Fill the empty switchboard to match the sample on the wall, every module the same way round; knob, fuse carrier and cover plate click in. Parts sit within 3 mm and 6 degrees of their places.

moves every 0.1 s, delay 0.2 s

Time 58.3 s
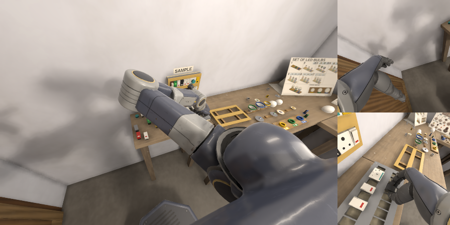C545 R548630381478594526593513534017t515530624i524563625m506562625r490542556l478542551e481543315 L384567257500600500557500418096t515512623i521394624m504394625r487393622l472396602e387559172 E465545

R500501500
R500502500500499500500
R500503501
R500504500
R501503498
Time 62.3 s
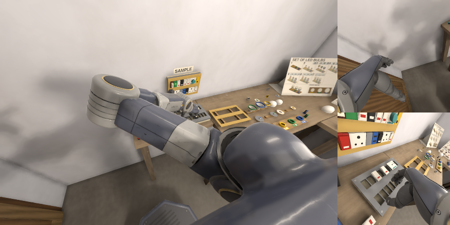C545 R527626372488598514573499568051t515514624i524580625m507579626r490540565l478539559e471537296 L384567257500600500557500418096t515512623i521394624m504394625r487393622l472396602e387559172 E465545

R455501480498474497500e488518458
R455501480498474497500e492519459
R456501480498474497500e495521461
R456501480499474497500e498514463
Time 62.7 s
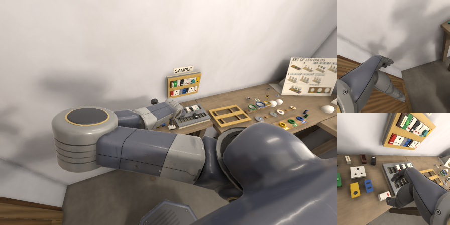C545 R506627363490599505541499591051t515514624i524580625m507579626r490541566l478539559e465544277 L384567257500600500557500418096t515512623i521394624m504394625r487393622l472396602e387559172 E465545

R455501480500474496500e502507469
R456501480500475496500e503505471
R461501482500477497500e503504477
R466502484500480498500e503505483
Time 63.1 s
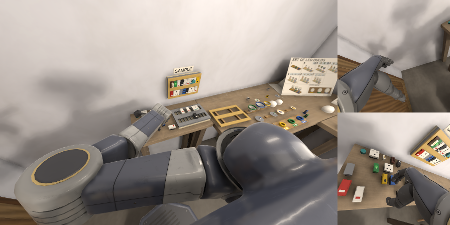C545 R486627354495600501502500600051t515514624i524580625m507579626r490541566l478539559e464550260 L384567258500600500557500418096t515512623i521394624m504394625r487393622l472396602e387559172 E465545

R474506488500485498500e502507488
R483510491500490499500e501509493
R492511495500495500500
R499509499
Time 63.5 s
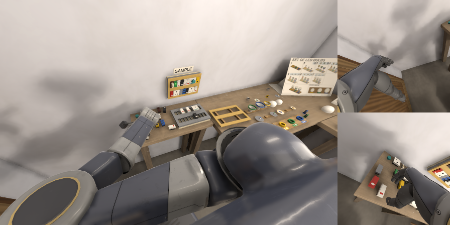C545 R470629347500600500472500596051t515514624i524580625m507579626r490541566l478539559e466553251 L385567258500600500557500418096t515512623i521394624m504394625r487393622l472396602e387559172 E465545

R501505500
hold
hold
R502500500
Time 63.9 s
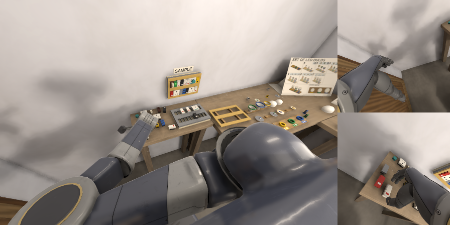C545 R468633345500600500467500595051t515514624i524580625m507579626r490541566l478539559e465556251 L385567258500600500557500418096t515512623i521394624m504394625r487393622l472396602e387559172 E465545

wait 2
R501504500
R501508499
R502511499
R502511500500499500500
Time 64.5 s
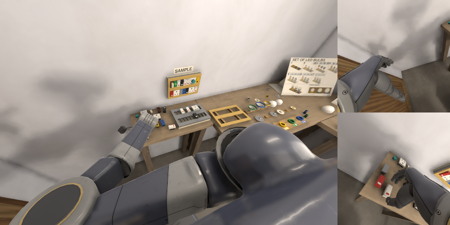C545 R468633346500600500468500595051t515514624i524580625m507579626r490541566l478539559e465557251 L385567258500600500557500418096t515512623i521394624m504394625r487393622l472396602e387559172 E465545

R501509500
R501506500
hold
hold
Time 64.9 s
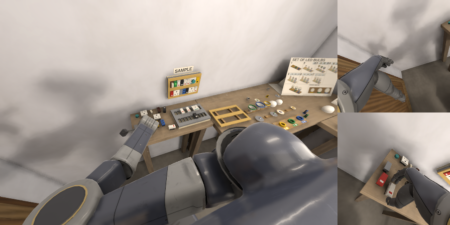C545 R468638345500600500467500594051t515514624i524580625m507579626r490541566l478539559e465561251 L385567258500600500557500418096t515512623i521394624m504394625r487393622l472396602e387559172 E465545

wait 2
Rt500504500i500496500m500495500
Rt500505500i500495500
Rt500505500i500495500m500494500
Rt500504500i500495500m500494500
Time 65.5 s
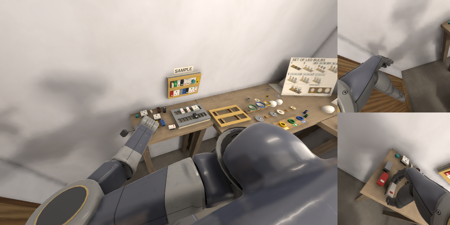C545 R468639346500600500467500594047t515515624i524578625m507577626r490541566l478539559e465562251 L385567258500600500557500418096t515512623i521394624m504394625r487393622l472396602e387559172 E465545

Rt500499500i500495500m500499500
Rt500501500i500499500m500499499
Rt501508499i500498499m500497498r500500499
Rt501516498i499496499m499493498r500500497l501500497
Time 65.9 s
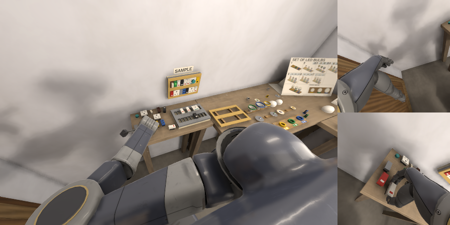C545 R468639346500600500467500594042t515517624i524573626m507573626r490541566l478539559e465561251 L385567258500600500557500418096t515512623i521394624m504394625r487393622l472396602e387559172 E465545

Rt502519497i499493499m499491498
Rt501517497i499492499r500500497
Rt501517496i499490498m500490497r500500497l501500498
Rl501500498
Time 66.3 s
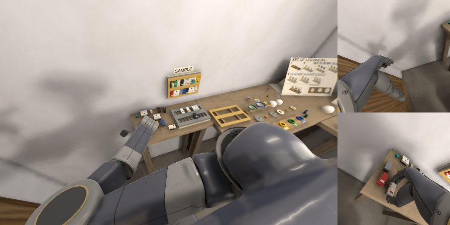C545 R468639346500600500467500594040t515519624i523574625m506573625r490540563l479539557e465561251 L385567258500600500557500418096t515512623i521394624m504394625r487393622l472396602e387559172 E465545

Rr500500497l500500498
R501498499i500492499r500500497l500500498
R501490499
R502480500m500491498r500501497l500501498e500481499
R504474501e501478502
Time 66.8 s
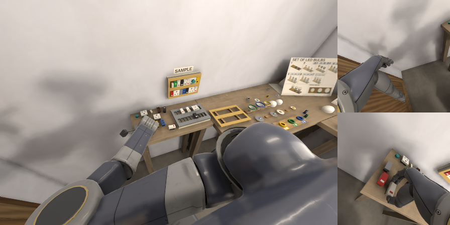C545 R468638345500600500467500594039t515519624i524573625m506573625r490540559l479540554e465561251 L385567258500600500557500418096t515512623i521394624m504394625r487393622l472396602e387559172 E465545

R507473505500500501500e500480504
R519478513e497489515
R531485521500500502500t500518497r499501499l500501499e494498530
R539492527501500502500e494506541
